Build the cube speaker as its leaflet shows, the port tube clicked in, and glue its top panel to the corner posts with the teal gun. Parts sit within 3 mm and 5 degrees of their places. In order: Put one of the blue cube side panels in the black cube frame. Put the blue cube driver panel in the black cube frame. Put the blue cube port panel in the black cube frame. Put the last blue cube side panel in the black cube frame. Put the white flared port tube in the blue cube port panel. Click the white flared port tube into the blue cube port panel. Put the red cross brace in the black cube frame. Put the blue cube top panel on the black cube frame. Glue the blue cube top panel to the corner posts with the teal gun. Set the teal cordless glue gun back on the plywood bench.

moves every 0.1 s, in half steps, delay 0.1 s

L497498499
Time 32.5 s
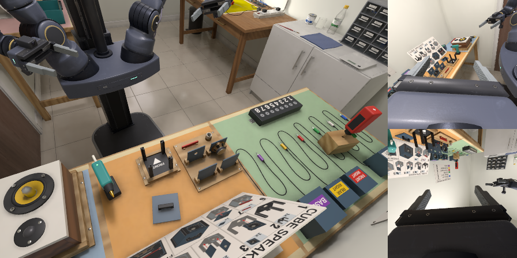C550 R409588385598517487513502599110e352506421 L518569452455516412421538548110e485544551

B504500499
R497500499 B515501498
B529503497
L505502493 B542504495
B553505493
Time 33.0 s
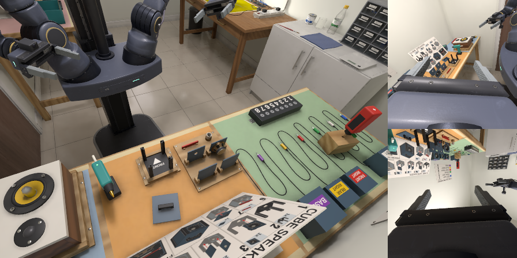C550 R413588379598517486514502599110e355506417 L523569445454516412421539548110e489544546

B560505492
B562506492
B560505493
B554505493
R496498502 B546504494
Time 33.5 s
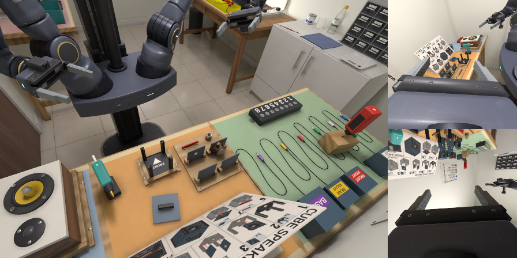C550 R432589355597517484516502599110e374506395 L543569418452516414422538550110e511544521

B535503496
B520502498
hold
hold
hold
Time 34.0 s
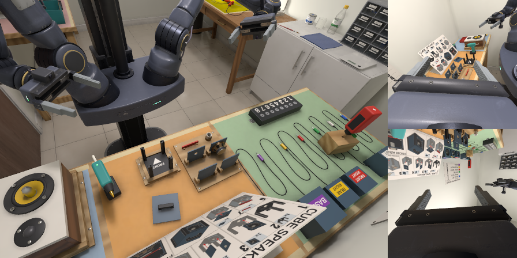C550 R439588345597517483517502598110e384506385 L551569407451516414423538551110e522544509

hold
hold
hold
L498500501
hold
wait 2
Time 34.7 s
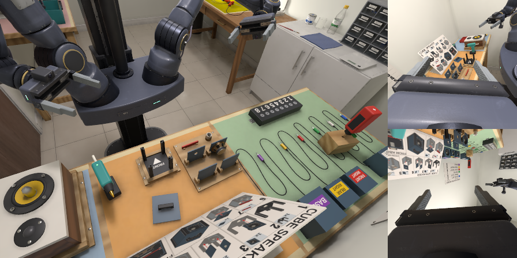C550 R439588346597517483517502598110e383506385 L551569408451516414423538551110e522544509

R498502501 L497502499
R498512501e500514500 L497512499e500514500
R499528498e501530502 L500528500e500530500
R499542498e498542496 L500542500e500542500
R499554498e493546481 L500552500e503546501
R498552501e493546483 L497550499e503546501
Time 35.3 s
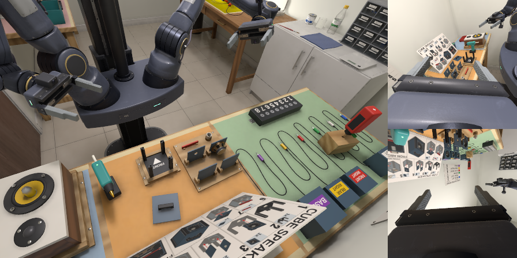C550 R439593346597517483517502598110e383511384 L551574408451516414423538551110e522550509

R498546501e497544495 L497544499e500544500
R498540501e502542504 L497538499e500540500
R500540500e501542502 L500540500e500542500
R499542498e501542502 L500540500e500542500
R497542499e500544500 L500542500e500542500
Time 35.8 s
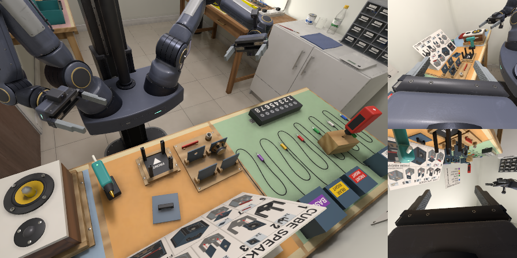C550 R439605346597517483517502598110e382523382 L551586408451516414423538551110e523561509

R497542499e502544504 L497540499e499542498
R500532500e508540520 L497532499e497538499
R500518500e510526524 Le496526497
hold
L498500501
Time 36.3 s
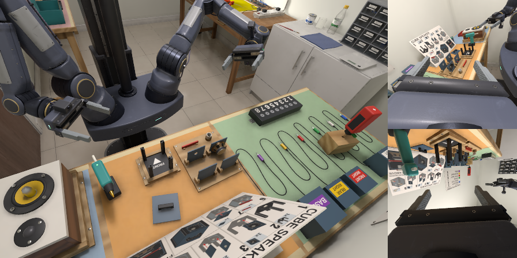C550 R439615346597517483517502598110e383533385 L551596408451516414423538551110e522571509

R497500499
hold
hold
L499498498499500498500
L500492500499500489500
L502484499498502474500e485476492
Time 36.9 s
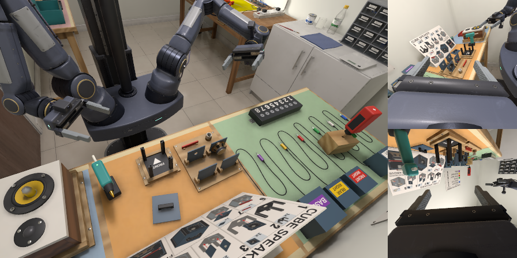C550 R439615346597517483517502598110e383533385 L551596408451516414423539551110e522571509

L502474499496502457500e476462485
L500468496494506445500e469454480
L500462491493510431500e466448473
L496458484493518422500e463442463
L494460476495524417500e463438454
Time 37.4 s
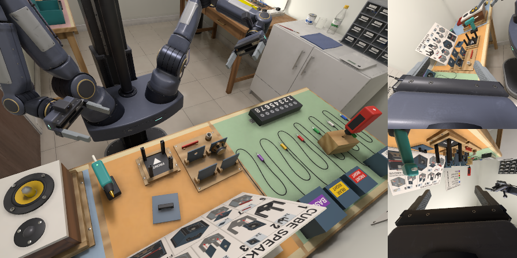C550 R439615346597517482517502598110e383533385 L552589407457531415448568551110e515562505

L491466466498530413500e465436446
L489472458499538415500e470440439
L486480451500546419500e476444429
L486490447501550425500e484450427
L487500446502550436500e493458429
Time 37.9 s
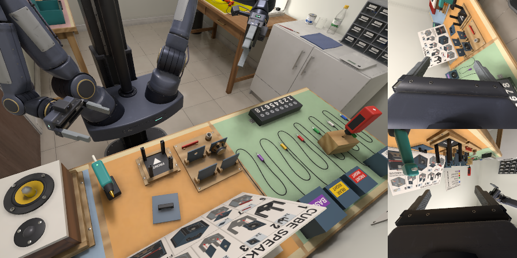C550 R439615346597517482517502598110e383533385 L549581398467558426526581552110e507546490

L488506447503550442500e498466431
L489512454504546455500e503476440
L490512460502540465500e505482450
L492512468500532475500e506488461
L494510480499522485500
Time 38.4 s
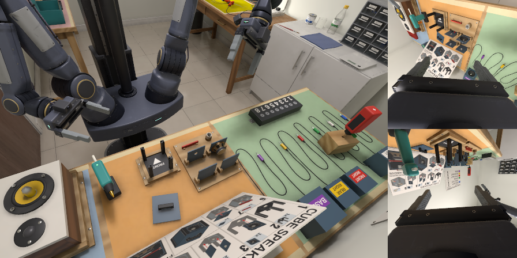C550 R439615345597517482517502598110e383533385 L546583385471575441578555530110e506537473

L497504490498512492500
hold
hold
hold
L498500501
R503500501496498502460 L497504499499504498460
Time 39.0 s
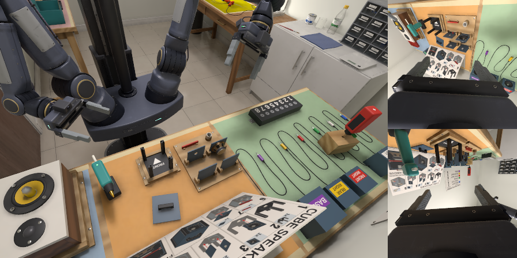C550 R439615345597517483517502598110e383533385 L546584382470577443585549521110e507537470

R511500499488494504460 L495514491497512495460
R522502495477490508460 L494528480495524491460
R537506492464484512500 L491544471493538486460
R546506489455478517460 L490554464489548483460
R549506490453476518460 L490558463488550481460
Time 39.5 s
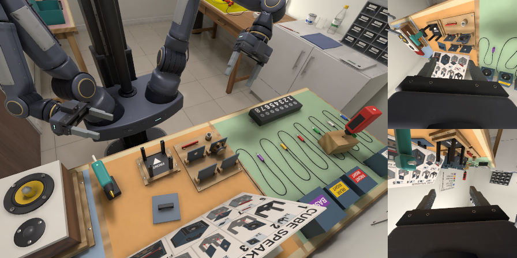C550 R443616344597520487509519598084e382533384 L545590378466577446590543505079e509536464

R551506489450476517460 L490560463488550481460
R549508490450476517460 L490558463485550481469
R549508490449474515461 L489558461485552481500
R549506490448472513500 L489558461485552483500
R548506488452472512500 L490558463484552486500
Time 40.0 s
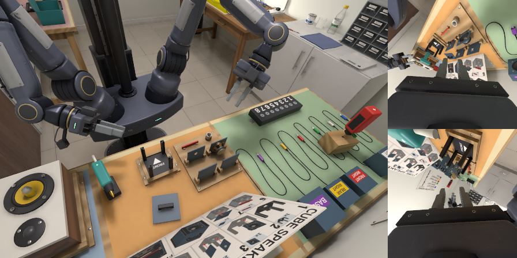C550 R458618341594533498480561576027e379534381 L542607367455578457586525455024e515536446

R549506490452470512500 L490558464481552485500
R547506491452470512500 L490558464483550484500
R547506491451470510500 L489560465483550484500
R545506490453468509500 L491562469485544488500
R546506489453466509500 L494568476488532490500
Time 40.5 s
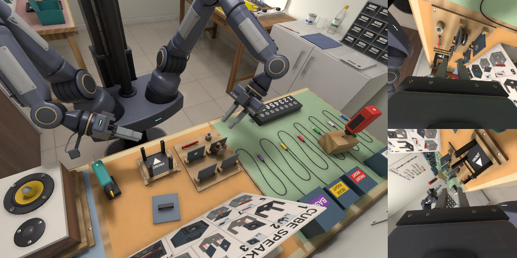C550 R471620338590544507457583535024e379536370 L539623357447578468557505418024e523541430

R547504491454466506500 L495566487493520495500
R547504491455464505500 L498554496
R545504492455464505500 L498540501
R545506490455464505500 L499528503
R545506490457464504500 L499516503
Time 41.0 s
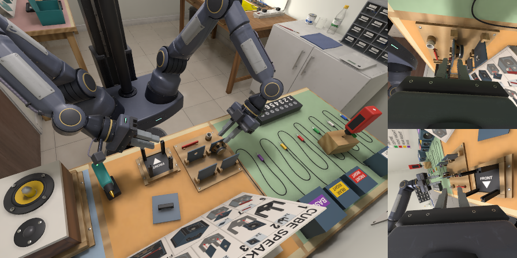C550 R484622335583554515449584483024e382539357 L539637354445578471547500412024e528547421

R545506490459462503500
R545504490458460502500
R544504489460460501500
R545504490460460501500
R545506490460458501500 L498500501
